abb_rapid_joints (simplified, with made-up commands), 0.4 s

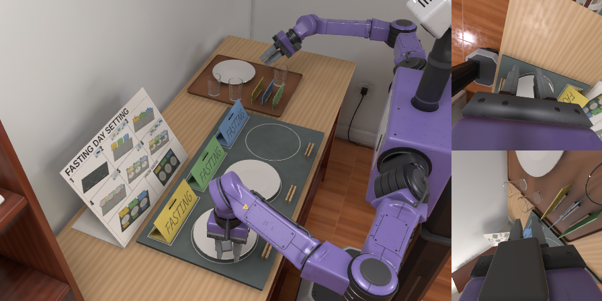R joints 63 86 114 93 104 50 -141, 590 -437 166, 65 41 -64, -55 -32 -77, 22. L joints 129 85 56 110 -48 -122 -19, 426 448 163, -4 10 -99, 99 11 -3, 32. Torso joints 715. Base. Camera 228 1014 1094, 25 -68 -69, -94 -34 0
T_ROB_R: MoveAbsJ [62.7,85.6,113.9,92.8,103.9,50.1,-141.2], v10, fine, tool0;
T_ROB_R: g_MoveTo 21.7;
T_ROB_L: MoveAbsJ [129.4,85.4,55.6,109.7,-48.1,-121.5,-19.0], v10, fine, tool0;
T_ROB_L: g_MoveTo 32.3;
Set_torso [714.9];
Set_base [0.0,0.0,0.0];

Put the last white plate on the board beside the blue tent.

T_ROB_R: MoveAbsJ [58.6,77.4,114.4,72.6,105.0,48.2,-146.7], v300, fine, tool0;
T_ROB_L: MoveAbsJ [131.3,85.2,53.8,109.6,-47.8,-121.5,-19.0], v20, fine, tool0;
Set_torso [713.7];
